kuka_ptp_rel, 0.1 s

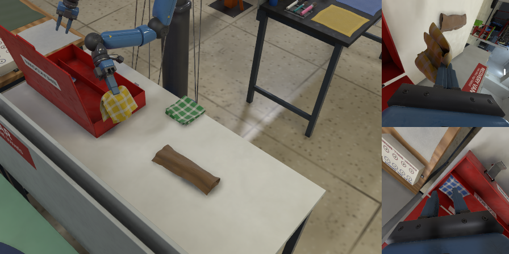R joints -2 -15 132 -8 -91 -52, 423 -234 210, 45 -12 -88, -69 58 -43, 35. L joints -9 12 93 -54 -93 -7, 558 320 228, 24 78 -58, 0 59 81, 3. Torso joints 828. Base. Camera 1274 1345 1305, -52 -45 -72, -67 74 3

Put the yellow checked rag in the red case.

L: PTP_REL {A1 0.41, A2 -0.20, A3 -1.46, A4 -0.06, A5 1.20, A6 0.98}
L: GRIP(0.0)
